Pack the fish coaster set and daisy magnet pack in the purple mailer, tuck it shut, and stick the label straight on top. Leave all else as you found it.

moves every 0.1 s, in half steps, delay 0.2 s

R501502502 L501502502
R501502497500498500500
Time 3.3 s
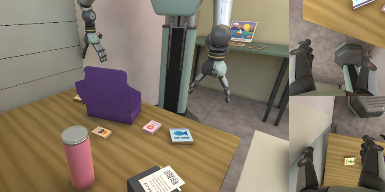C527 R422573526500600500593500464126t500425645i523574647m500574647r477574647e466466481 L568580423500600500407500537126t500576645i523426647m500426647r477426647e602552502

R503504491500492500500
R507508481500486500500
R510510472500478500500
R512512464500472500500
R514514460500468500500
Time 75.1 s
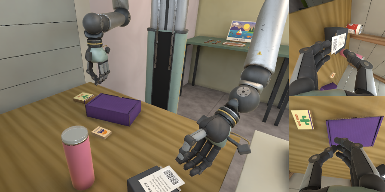C527 R450576439500600500594500467000t500492644i523502646m500506648r477502646e464519526 L527590338430557458451418471035t500527645i523475647m500475647r477475647e593486404

R496516498e488524510 L496518498e528504496
hold
hold
hold
L499506498
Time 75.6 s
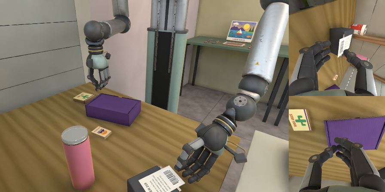C527 R450582439500600500594500467000t500492644i523502646m500506648r477502646e464527526 L527596338430557458451418471035t500527645i523475647m500475647r477475647e594491403

Lt500498500i500502500m500502500r500502500
L495506496t500495500i500505500m500505500r500505500
L488508493m500505500
L483512492t500495500i500505500m500505500r500505500
L478512493t500495500i500505500m500505500r500505500
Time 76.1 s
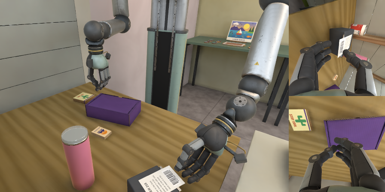C527 R450582439500600500594500467000t500492644i523502646m500506648r477502646e464527526 L526596337430557458451418471028t500524645i523478647m500478647r477478647e593492403

L479510490t500495500i500505500m500505500r500505500
L483508489t500495500i500505500m500505500r500505500
L485506491t500495500i500505500m500505500r500505500
L487506492t500495500i500505500m500505500r500505500
Lt500495500i500505500m500505500r500505500
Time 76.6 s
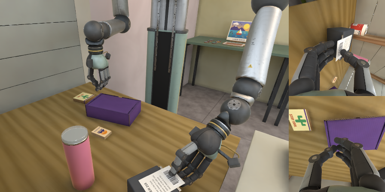C527 R450582439500600500594500467000t500492644i523502646m500506648r477502646e464527526 L521598335430557458451418471014t500517645i523485647m500485647r477485647e588495404

Lt500495500i500505500m500506500r500505500
L498504497t500495500i500505500m500506500r500505500
Lt500501500i500505500m500506500r500505500
Lt500499500i500501500m500501500r500501500
Lt500496498i500501499m500501499r500501499
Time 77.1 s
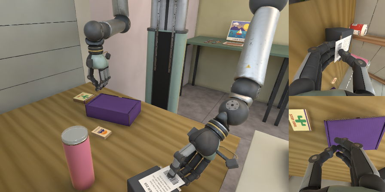C527 R450582439500600500594500467000t500492644i523502646m500506648r477502646e464527526 L520597335430557458451418471001t500512645i523493647m500493647r477493647e587495404

Lt500493497i500501498m500502498r500501498
Lt500492497i500502499r500502499
Li500502499m500504498r500502499
Lt500495498i500501500m500503499r500501500
hold
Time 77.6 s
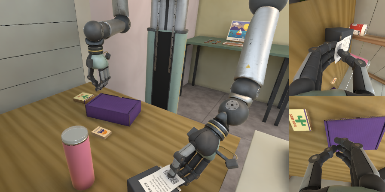C527 R450582439500600500594500467000t500492644i523502646m500506648r477502646e464527526 L520597335430557458451418471000t500510644i523494645m500493647r477494645e587495404

Rt500500499i500503501m500499499r500503501 L502498499
Rt500495501i500509501m500505499r500509501 L503488501
Rt500492501i500512501m500508499r500512501 L509476503m500504498
Ri500510500m500508500r500510500 L514470507t500496499
L517460508501500502500t500495499i500501500m500504498r500501500
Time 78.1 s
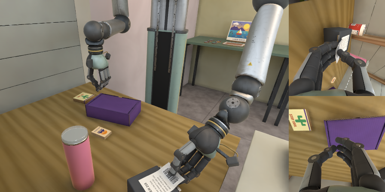C527 R450582439500600500594500467001t500490644i523507647m500508647r477507647e464527526 L520595335430557458451418471000t500509644i523495645m500494647r477495645e589493403

L515452509t500495498m500505498
Rm500501500 L517446511i500502500m500506498r500502500
L513446513502502499500
L499456532502508496500m500507497
L480466554501514494500
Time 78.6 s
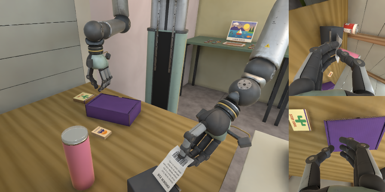C527 R450582439500600500594500467013t500484645i523515646m500515647r477515647e464527526 L526580339430557458451418470000t500507643i523497645m500493647r477497645e605478400

L461484576503520493500
L450498585503524493500m500507497
L446504585503526493500e519490507
L446506585504528495500e512492504
L445506588502528496500
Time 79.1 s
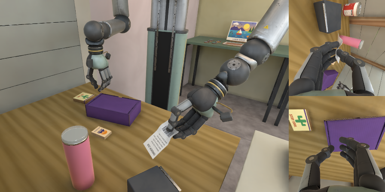C527 R450582439500600500594500467013t500484645i523515646m500515647r477515647e464526526 L517575359427562472441422479000t500507643i523497645m500493647r477497645e609472399

L444504586502526496500
L447506587503526498500
L448506584502526499500
L445506591503528501500m500508497e503508505
L444504589501528502500
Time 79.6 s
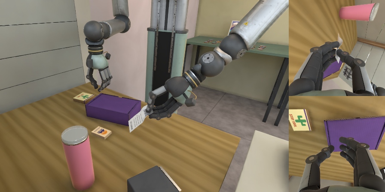C527 R450582439500600500594500467013t500484645i523515646m500515647r477515647e464526526 L503576384424565492436424494000t500507643i523497645m500493647r477497645e603473396

L446504585502526503500t500496499
L445504588502526503500
L445506588501526504500
L445506588502526506500t500495498i500501499r500501499
L447508587503526508500
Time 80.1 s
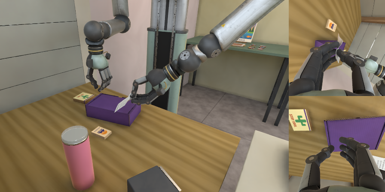C527 R450582439500600500594500467013t500484645i523515646m500515647r477515647e464526526 L488576409423562512438422509000t500507644i523497645m500493647r477497645e594479395

L449510583501524509500
L461526561502518506500
L475544535499510503500
L487552516m500509496
L493552504500502500500
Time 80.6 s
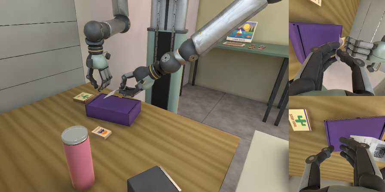C527 R450582439500600500594500467013t500484645i523515646m500515647r477515647e464526526 L477581428423557527446418519000t500507644i523498644m500493647r477498644e583487397

L497544499
L497538499
L497522499
L497510499
hold
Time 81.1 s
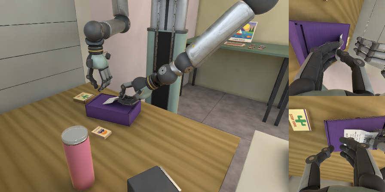C527 R450582439500600500594500467013t500484645i523515646m500515647r477515647e464526526 L476591429423557528446418519000t500507644i523498644m500493647r477498644e579493401

hold
R502514496501500502500
R510526493502502506500
R518540491502502511500
R522550490502500511500
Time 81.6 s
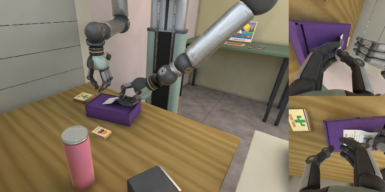C527 R452584438498600500594502466013t500484645i523515646m500515647r477515647e461527526 L476591429423557528446418519000t500507644i523498644m500493647r477498644e579493401

R517548494501500509500
R510538493
R502528496
R498522497500500500500
R498518497
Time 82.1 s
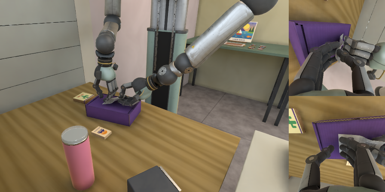C527 R456594437491600501594509466014t500484645i523515646m500515647r477515647e451527525 L476591429423557528446418519000t500507644i523498644m500493647r477498644e579493401

R496518498
hold
Rm500502501 Lt500496499
Rm500503501
Ri500502502r500502502
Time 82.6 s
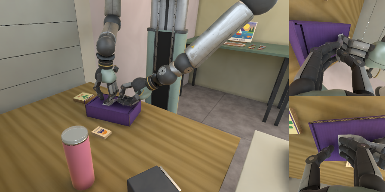C527 R456596437491600501594508466012t500484645i523514646m500513646r477513645e451527524 L476591429423557528446418519000t500507644i523498644m500493647r477498644e578493401

Rm500504502r500503502 Lt500497498m500507497
Ri500503502 L496504498498500494500t500499499m500502499
Rm500504502 L496504498497500488500t500501500m500499500
Rr500504502 L494502499495500484500i500499500r500499500e504472481
Rm500505502 L493502500495500484500t500501500i500498500m500499500r500498500
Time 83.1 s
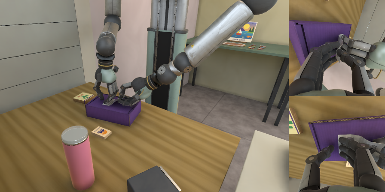C527 R456596437491600501594508466012t500484645i523514646m500513646r477513646e451527524 L476591429425561527443421520000t500508644i523498644m500493647r477498644e578492400

Ri500504502 L493504500495500484500t500502500i500498500m500499500r500498500
Rr500505502 L493504500495500484500t500504500i500496500m500496500r500496500
Rm500506502r500505503 L494504499496500483500t500507500i500492501m500491500r500492501
L496504498496500483500i500491502m500490500r500491502
Ri500505503r500505503 L499504498495502484500i500492502r500492502
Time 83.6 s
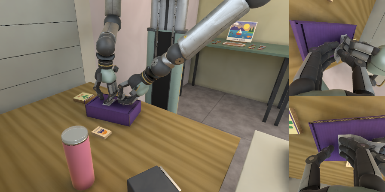C527 R456596437491600501594508466012t500484645i523514646m500514646r477514646e451527524 L476591429434571523433430524003t500511644i523495644m500490647r477495644e573489397

Ri500505502m500506502 L501506497495502484500m500495499
Rr500506502 L502506496495500484500t500502501m500497499
Rm500505502 L502504496494500483500
L505504497495500482500i500499500m500499499r500499500
L504504495496500483500
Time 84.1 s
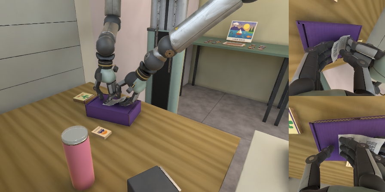C527 R456596437491600500594508466014t500484645i523515647m500515646r477515647e451527524 L476591429446582519423442528016t500516645i523486646m500483647r477486646e566485395

L507506496496500486500
L507504493496500491500m500499500
L507504493
Rm500504502r500505502 L506504494
L505504497
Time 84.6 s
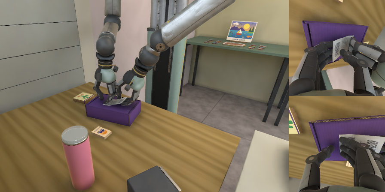C527 R456596436491600500594508466014t500484645i523515647m500516647r477516647e451527524 L477591429454587516418451529015t500517645i523485646m500485646r477485646e562483394

Rm500503502 L505504497m500500501
L502504496
Rr500504502 L502504496m500502500
L502504496
L504504495
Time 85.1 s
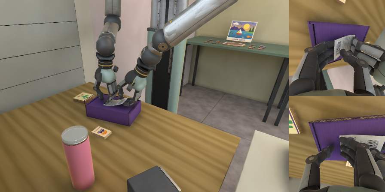C527 R456596436491600500594508466014t500484645i523515647m500516647r477516647e451527524 L479591428454587516418451529015t500517645i523485646m500484647r477485646e564482393

L507504496
L508506495
Rm500502502 L504506495
hold
hold
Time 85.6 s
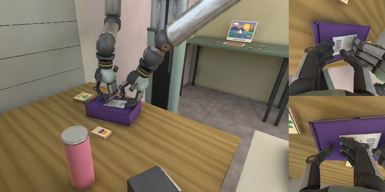C527 R456596436491600500594508466014t500484645i523515647m500516647r477515647e451527524 L481591428454587516418451529015t500517645i523485646m500485646r477485646e565482393

R496508501 L507498496
R497500499 L518488491
R513496494r500503501 L533474485
R526494488499500498500i500499499m500501500 L543462482
R527500487498500497500i500497499m500498499r500498499 L545444481
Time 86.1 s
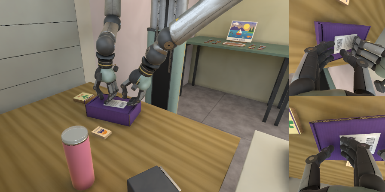C527 R457595436491600501594509466016t500484645i523518648m500517649r477518648e451527523 L485588426454587516418451529014t500517645i523485646m500485646r477485646e570479391

R520510490498500494500i500497499m500498498r500497498 L540432484
R507518493 L533432485e569432486
R501518497m500499499r500498499 L530442488
R496508498 L521458489
R496500498 L512476492
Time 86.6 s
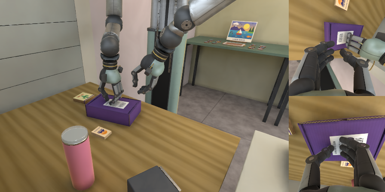C527 R463596434494600500594505466013t500484645i523515646m500514646r477515646e454527522 L497570422454587516418451529014t500517645i523485646m500485646r477485646e584465387

R510494493499500498500 L504490495
R523492487499500496500
R527500487499500496500
R520510490
R507518493
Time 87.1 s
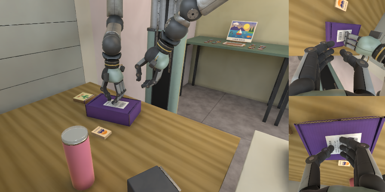C527 R467594433497600499594503466013t500484645i523515647m500515646r477515646e456527521 L499566421454587516418451529014t500517645i523485646m500485646r477485646e587462387

R499518496
R498506497
R498498497
R512494492r500501501
R527492487
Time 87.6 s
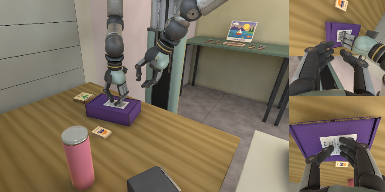C527 R469596432497600499594503466013t500484645i523515647m500514646r477515646e456527520 L499566421454587516418451529014t500517645i523485646m500485646r477485646e586462387

R527500487
R520510490
R507518493
R501520497
R497516499
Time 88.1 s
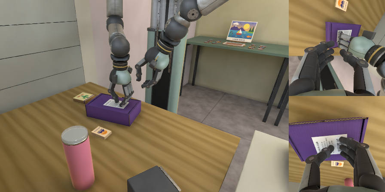C527 R475595430497600499594503466013t500484645i523515647m500515646r477516647e456528517 L499566421454587516418451529014t500517645i523485646m500485646r477485646e586462387

hold
hold
R496500501t500498500i500503501m500503501r500503501 Lt500501499i500498500m500498500r500498500
R493484500t500494500i500508501m500508501r500507501 Lt500505499i500495500m500495500r500495500
R487458502t500491500i500510500m500510500r500510500 Lt500508500i500492500m500492500r500492500
R476440506t500489500i500510500m500510500r500510500 Lt500511500i500489500m500490500r500489500
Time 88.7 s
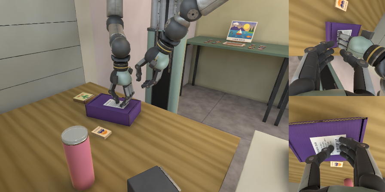C527 R475595430497600499594503466015t500483645i523516647m500516647r477516647e456528517 L499567421454587516418451529016t500517645i523484646m500484646r477484646e586462387

R450440516t500489500i500510500m500510500r500510500 Lt500512500i500489500m500489500r500488500
R426450522 Li500492500r500492500
R415456524
R415458524e494494530
R424460523e493494526 Lt500501500
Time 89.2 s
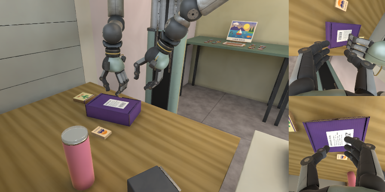C527 R463580434497600499594502466042t500470645i523529647m500529647r477529647e458527525 L499566421454587516418451529042t500531645i523471647m500471647r477471646e586462387

R429464520e497496521
R447476513e494498513
R462484508e489498512
R481494503e486498511
Re484498513
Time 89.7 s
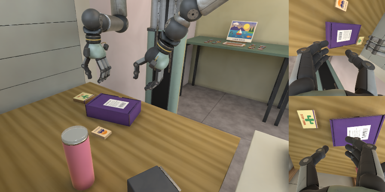C527 R446571440497600499594502466044t500468645i523530647m500530647r477530647e462526528 L499566421454587516418451529045t500532645i523470647m500470647r477470646e586462387

R496504498
hold
hold
hold
hold
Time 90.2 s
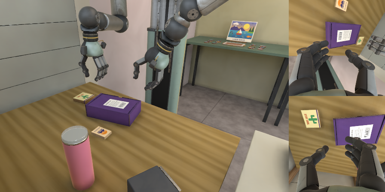C527 R444570441497600499594503466044t500468645i523530647m500530647r477530647e461526528 L499566421454587516418451529045t500532645i523470647m500470647r477470646e586462387

hold
hold
hold
hold
hold
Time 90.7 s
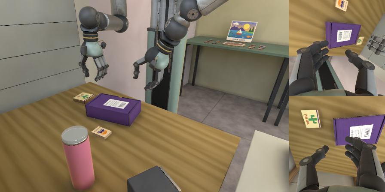C527 R445570441497600499594503466044t500468645i523530647m500530647r477530647e461526528 L499566421454587516418451529045t500532645i523470647m500470647r477470646e586462387

done
